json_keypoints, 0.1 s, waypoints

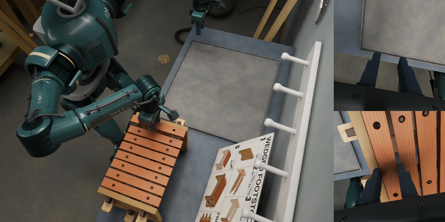R 411 -219 1045, 0 0 -100, 1 -100 0, 27. L 401 322 997, 0 1 -100, -3 -100 -1, 30. Base. Camera 663 -594 1863, -24 46 -86, 93 37 -7
{"right": {"points": [411.4, -218.3, 1164.6, 410.9, -195.2, 1044.5, 411.5, -242.0, 1044.7]}, "left": {"points": [401.5, 320.5, 1117.0, 400.6, 296.9, 996.8, 402.1, 346.7, 997.3]}, "base": [0.0, 0.0, 0.000]}

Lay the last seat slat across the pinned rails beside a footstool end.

{"right": {"points": [411.1, -218.3, 1148.8, 410.9, -208.5, 1028.7, 411.0, -228.7, 1028.8]}, "left": {"points": [401.6, 320.1, 1117.0, 400.7, 296.5, 996.8, 402.2, 346.3, 997.3]}}
